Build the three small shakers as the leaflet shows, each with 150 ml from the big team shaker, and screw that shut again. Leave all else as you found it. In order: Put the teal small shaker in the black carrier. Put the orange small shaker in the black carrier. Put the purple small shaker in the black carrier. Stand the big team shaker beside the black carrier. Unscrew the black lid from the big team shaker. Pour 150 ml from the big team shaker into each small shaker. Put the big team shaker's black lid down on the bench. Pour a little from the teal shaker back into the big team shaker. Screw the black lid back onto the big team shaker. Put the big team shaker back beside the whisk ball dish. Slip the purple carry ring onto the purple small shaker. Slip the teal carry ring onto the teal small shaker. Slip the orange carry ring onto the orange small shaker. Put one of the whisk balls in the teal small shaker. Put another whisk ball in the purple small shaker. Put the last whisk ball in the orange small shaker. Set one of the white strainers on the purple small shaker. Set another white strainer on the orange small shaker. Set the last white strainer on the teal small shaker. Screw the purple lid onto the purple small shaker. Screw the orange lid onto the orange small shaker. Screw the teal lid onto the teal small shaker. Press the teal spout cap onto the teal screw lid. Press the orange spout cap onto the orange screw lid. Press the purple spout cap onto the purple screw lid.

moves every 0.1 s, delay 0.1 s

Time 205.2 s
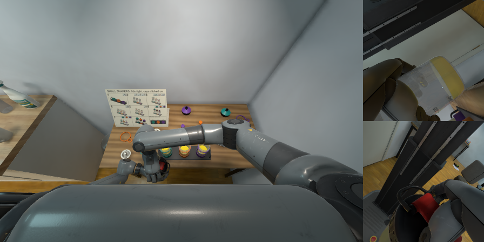C558 R469664281500600500513500401096t517477617i528597625m506593625r483591621e546594296 L474693286586523545455494589050t520490622i527419624m506428627r485423621e400607240 E500558

Ri498475499m500487499
Rt501539504i498469498m500481498r500496500
Rt501537503
hold
R501501498499501499500
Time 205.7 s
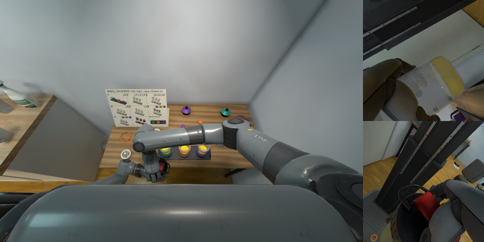C558 R469664281500600501513501401092t516487621i528596625m506596625r484588621e547594297 L474693285586523546455494589050t520490622i527419624m506428627r485423621e400607239 E500558

R501501498499507499500
R500502498498515500500t502535503i497466498m500478498
R500502499498524500500t503534503r500494500
R501502499499531500500
R501502500499541500500
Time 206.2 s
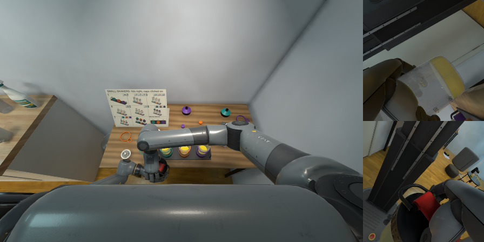C558 R469664281500600501492501400092t516488621i528597624m506596625r484587621e552596295 L474693285586523545455493589050t520490622i527419624m506428627r485423621e401607240 E500558

R501502501499550500500t502534503r500497500
R502503501499554500500
R502503500500555500500
R502503500500555500500e532527445
R502503500500555500500t502533503i497465498
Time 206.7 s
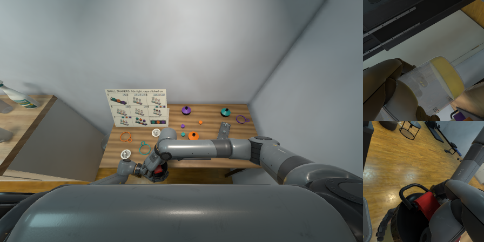C558 R468665282501600500417500445092t516488621i528597624m506596625r484586621e573605282 L474693285586522545455492589050t520490622i527419624m506428627r485423621e400607240 E500558

R502503500501555500500
R503503499501553500500
R503503499501543499500t503532503
R502503499502533499500
R502503499502529499500
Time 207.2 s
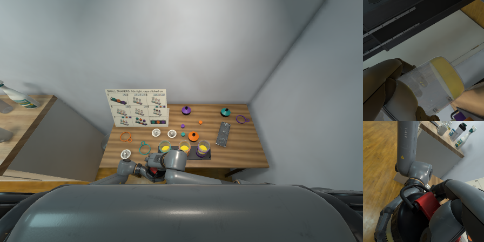C558 R468665283500600498407500536092t516488621i528597624m506596625r484586621e575618245 L474693286586522546455492589050t519490622i527419624m506428627r485423621e400607240 E500558

R503503500501528499500
R503503500501527499500t505530503i497464498r500496500
R503503499502527499500
R500500500500491500500e507500512 L500499499500499500500
Rt510529503r500495500
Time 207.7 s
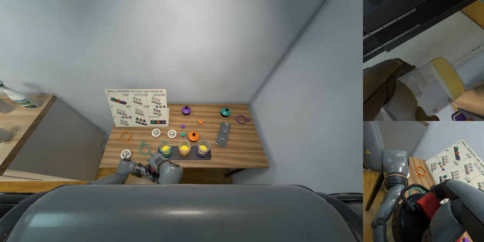C558 R469664283499600499434500575092t511488621i528597624m506597625r484587621e565619224 L474693286587522544457492590050t519490622i527419624m506428627r485422621e400607241 E500558

Rr499499500
Rt496530503r499505500 L501499501
R499500497
R499500497501502500500t495529503m500480498r500498500
R500501498500507500500r500494500
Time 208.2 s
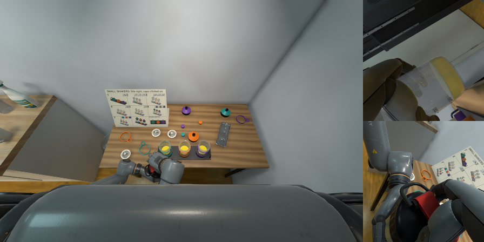C558 R469664283499600498423501564092t523488621i528597624m506595625r484587621e568620231 L474693285586521546455491589050t519490622i527419624m506428627r485423620e400607239 E500558

R501501499500512500500
R502501500501513500500t498529503m500478498r500499500
R502501500501513500500
R501501499500512499500t505529503r500494500
R501501500500510499500r500494500
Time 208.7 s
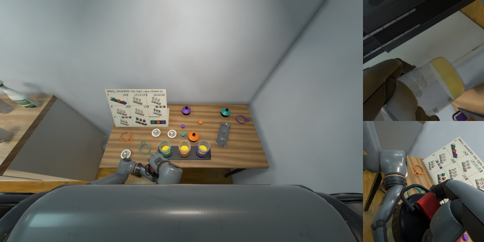C558 R468664282498600498435500576091t510489621i528596624m506597625r484587621e564619224 L474693285588521543458491590050t519490622i527419624m506428627r485423621e400607241 E500558

R502501501501508499500t511529504r500494500 L499500500
R502501501501507499500
R502501500500507499500t512529504r500494500
R502501500500507499500t513529504i497464498r500494500 Lt502456490r500506499
R501501500501507499500
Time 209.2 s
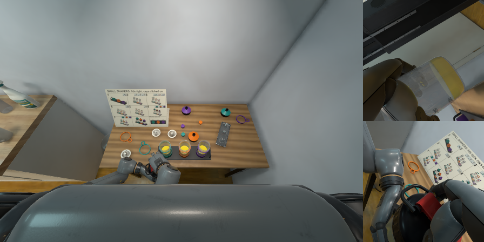C558 R469664282498600498442501581092t509489621i528597624m506597625r484587621e563619221 L474693285588522542459491591050t519490622i527419624m506428627r485423621e400607242 E500558

R501501500501507499500t513530503r500495500
R501501500500507499500
R501501500500508499500
R501501500501508499500
R501501500501507499500t512530503i496463498m499477498r499495500
